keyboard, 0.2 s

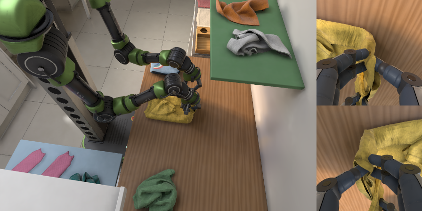R 169 841 486, 17 98 9, -96 14 24, 0, tips 0 -7 143, 12 7 145, -12 7 145. L 186 841 602, 13 98 -14, 99 -14 -3, 0, tips 0 7 143, 12 -9 145, -12 -9 145. Base. Camera 1766, 0 86 51, 100 0 0

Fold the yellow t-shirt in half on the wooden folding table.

R> a19 r5 w2 l1 L> a19 r4 w3 l1
